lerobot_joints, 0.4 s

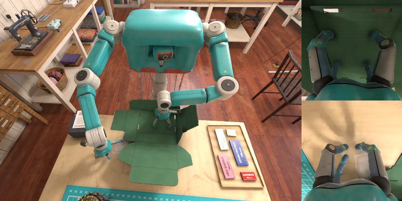R joints 67 31 -63 49 69 -82 -105, 603 -268 929, 5 -9 -100, -69 71 -10, 104, tips 0 -20 123, 20 0 123, 0 97 107, -20 0 123. L joints 69 22 -79 94 -110 83 130, 382 24 915, 0 0 -100, 71 70 0, 106, tips 0 60 123, 60 0 123, 0 -60 123, -59 0 123. Torso joints 549. Base. Camera 788 0 1683, -58 -6 -81, -7 100 -2
{"right_j1.pos": 67.4, "right_j2.pos": 31.3, "right_j3.pos": -63.0, "right_j4.pos": 48.6, "right_j5.pos": 69.2, "right_j6.pos": -81.6, "right_j7.pos": -105.1, "right_grip.pos": 82, "right_thumb_x.pos": 0.0, "right_thumb_y.pos": -20.3, "right_thumb_z.pos": 123.1, "right_index_x.pos": 20.1, "right_index_y.pos": 0.0, "right_index_z.pos": 123.3, "right_middle_x.pos": 0.0, "right_middle_y.pos": 97.1, "right_middle_z.pos": 107.1, "right_ring_x.pos": -20.2, "right_ring_y.pos": 0.0, "right_ring_z.pos": 122.9, "left_j1.pos": 69.0, "left_j2.pos": 21.7, "left_j3.pos": -79.1, "left_j4.pos": 94.1, "left_j5.pos": -109.7, "left_j6.pos": 82.7, "left_j7.pos": 130.4, "left_grip.pos": 84, "left_thumb_x.pos": 0.0, "left_thumb_y.pos": 59.6, "left_thumb_z.pos": 123.4, "left_index_x.pos": 60.0, "left_index_y.pos": 0.0, "left_index_z.pos": 123.0, "left_middle_x.pos": 0.0, "left_middle_y.pos": -59.6, "left_middle_z.pos": 123.3, "left_ring_x.pos": -59.2, "left_ring_y.pos": 0.0, "left_ring_z.pos": 123.5, "t1.pos": 548.5, "forward.pos": 0.0, "left.pos": 0.0, "turn_left.pos": 0.0}

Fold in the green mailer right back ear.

{"right_j1.pos": 64.6, "right_j2.pos": 35.6, "right_j3.pos": -63.3, "right_j4.pos": 60.2, "right_j5.pos": 73.2, "right_j6.pos": -83.2, "right_j7.pos": -93.0, "right_grip.pos": 83, "right_thumb_x.pos": 0.0, "right_thumb_y.pos": -20.1, "right_thumb_z.pos": 123.0, "right_index_x.pos": 19.9, "right_index_y.pos": 0.0, "right_index_z.pos": 123.0, "right_middle_x.pos": 0.0, "right_middle_y.pos": 98.6, "right_middle_z.pos": 105.7, "right_ring_x.pos": -20.1, "right_ring_y.pos": 0.0, "right_ring_z.pos": 122.7, "left_j1.pos": 68.4, "left_j2.pos": 21.0, "left_j3.pos": -80.1, "left_j4.pos": 93.0, "left_j5.pos": -110.2, "left_j6.pos": 82.3, "left_j7.pos": 130.2, "left_grip.pos": 84, "left_thumb_x.pos": 0.0, "left_thumb_y.pos": 59.5, "left_thumb_z.pos": 123.5, "left_index_x.pos": 57.0, "left_index_y.pos": 0.0, "left_index_z.pos": 124.0, "left_middle_x.pos": 0.0, "left_middle_y.pos": -59.5, "left_middle_z.pos": 123.3, "left_ring_x.pos": -62.3, "left_ring_y.pos": 0.0, "left_ring_z.pos": 123.8, "t1.pos": 548.0, "forward.pos": -0.1, "left.pos": 0.0, "turn_left.pos": 0.0}
